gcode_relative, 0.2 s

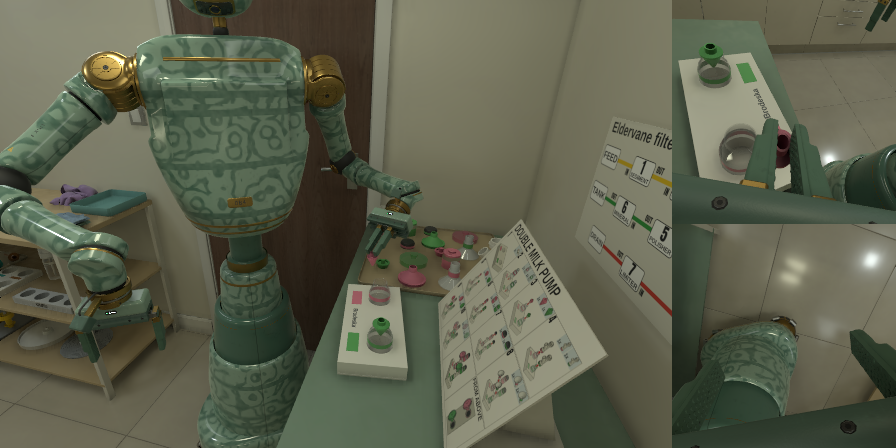R 362 -243 863, 0 0 -100, 0 -100 0, 110. L 256 316 952, 53 -69 -49, -80 -60 -3, 12. Base. Camera 976 12 1366, -88 25 -40, 27 96 0

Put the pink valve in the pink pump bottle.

T2 G91 G1 X3.6 Y-3.0 Z0.5 A-1.0 B0.4 C0.6 S9.5
